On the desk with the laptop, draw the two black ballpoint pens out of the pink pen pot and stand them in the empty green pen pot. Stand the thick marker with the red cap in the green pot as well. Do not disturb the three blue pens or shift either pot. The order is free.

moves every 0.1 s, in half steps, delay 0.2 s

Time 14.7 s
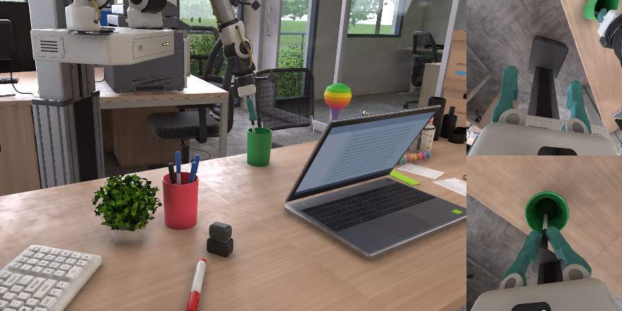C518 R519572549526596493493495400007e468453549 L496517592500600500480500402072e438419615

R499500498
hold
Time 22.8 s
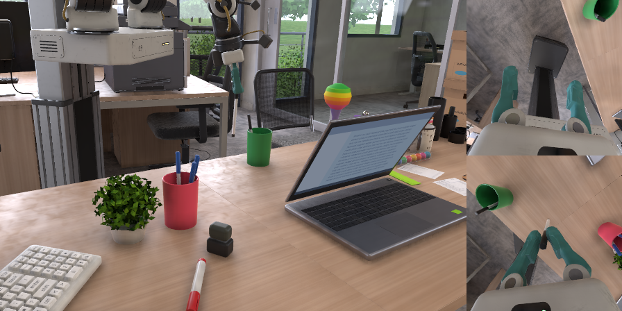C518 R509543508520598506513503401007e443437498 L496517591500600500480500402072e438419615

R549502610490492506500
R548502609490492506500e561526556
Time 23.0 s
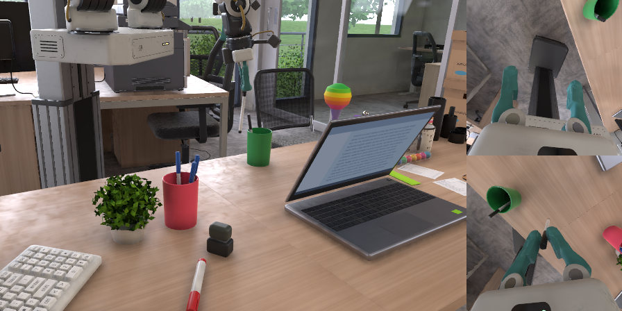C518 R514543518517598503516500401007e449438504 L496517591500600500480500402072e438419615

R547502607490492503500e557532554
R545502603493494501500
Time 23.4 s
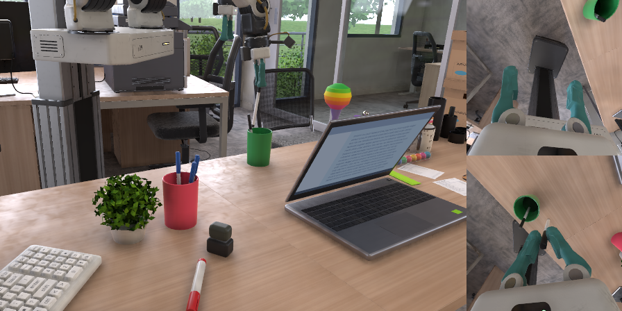C518 R524544539513599497521494402007e461444515 L496517591500600500480500402072e438419615

R523500552
R512500527
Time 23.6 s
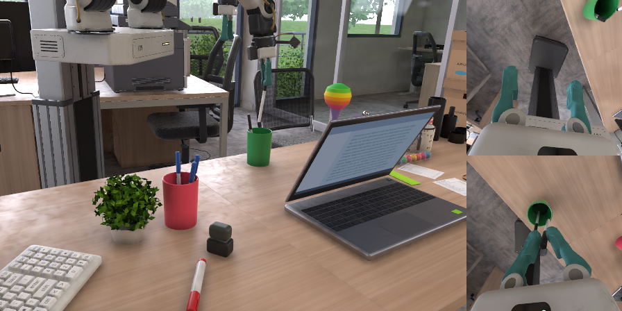C518 R528544547512599496522493403007e465447520 L496517592500600500480500402072e438419615

hold
hold
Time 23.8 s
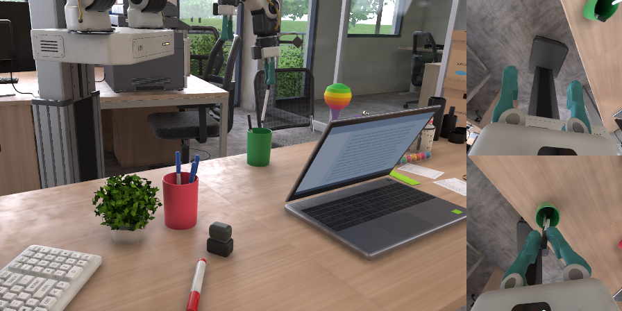C518 R530544551513599496522493403007e466448521 L496517592500600500480500402072e438419615

hold
hold
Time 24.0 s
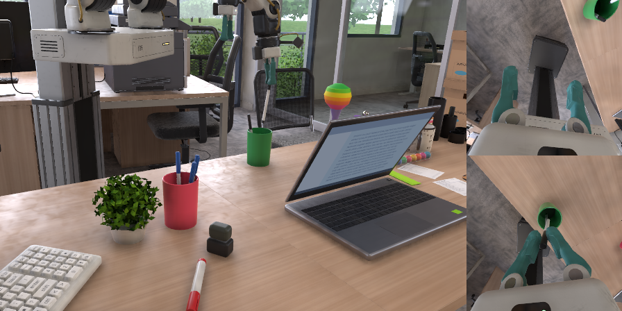C518 R530544551513599496522494403007e466448522 L496517591500600500480500402072e438419615

hold
R497498497
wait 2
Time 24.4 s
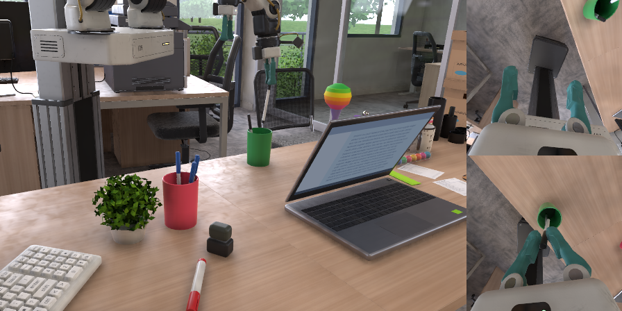C518 R530544550513599497522494403007e466448521 L496517592500600500480500402072e438419615

hold
R496512501
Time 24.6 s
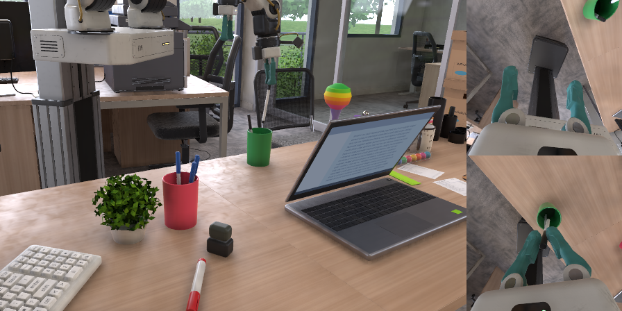C518 R530544550513599497522494403007e466448521 L496517591500600500480500402072e438419615

R496530501502500499500
R497558503
R497576503504500499500
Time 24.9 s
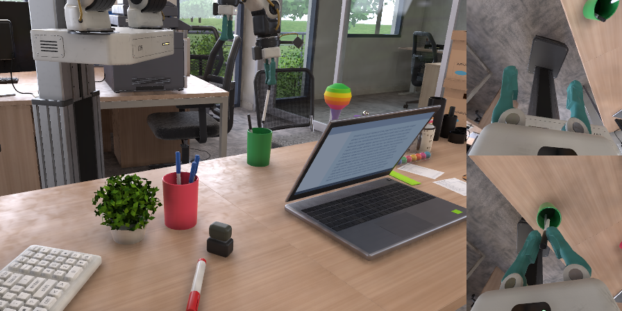C518 R530546550513599496522494403007e467449522 L496517591500600500480500402072e438419615

R497588503
R497590500
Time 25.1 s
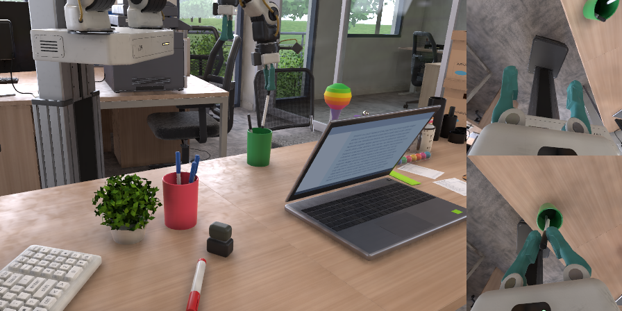C518 R529552550513599497522494403007e469453522 L496517591500600500480500402072e438419615

R496576501
R497558500e517542504
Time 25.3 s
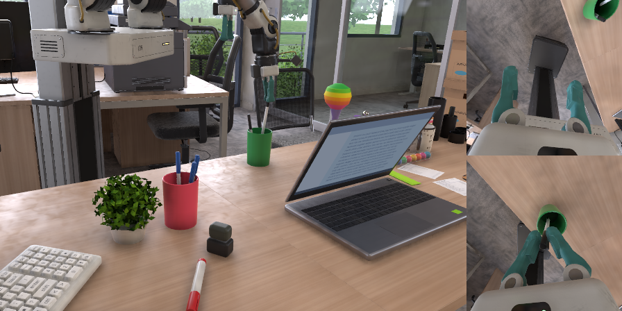C518 R529561551513599499522496403007e472459523 L496517591500600500480500402072e438419615

R497536500
R497520500502502499521
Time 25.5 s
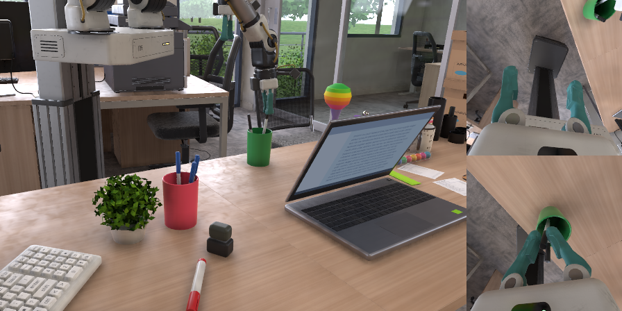C518 R529569551513599498522496403007e474463524 L496517591500600500480500402072e438419615

hold
hold
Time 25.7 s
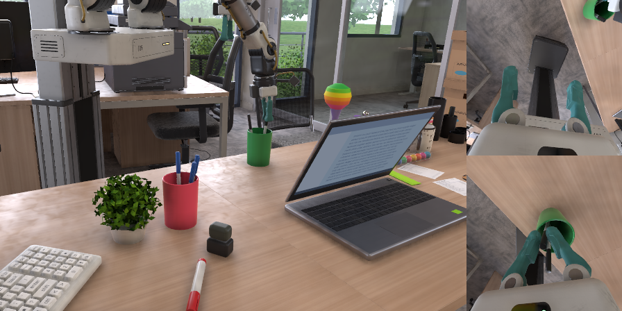C518 R529572550513599499522496402007e475465524 L496517591500600500480500402072e438419615

hold
hold
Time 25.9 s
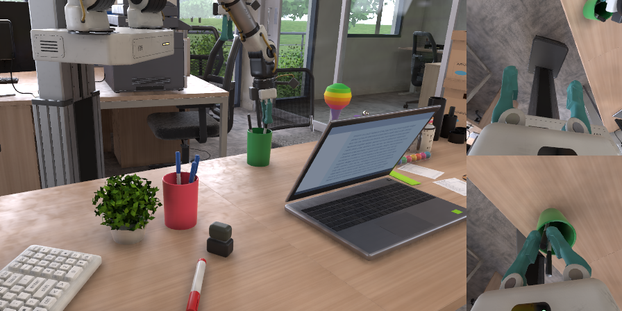C518 R529573551514599499521496402024e475465524 L496517591500600500480500402072e438419615

hold
R497480500
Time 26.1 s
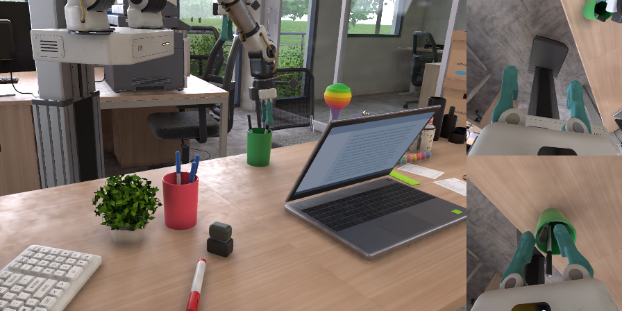C518 R529573551514599499521496402028e475465524 L496517591500600500480500402072e438419615

R496458495
R493434477500498500500
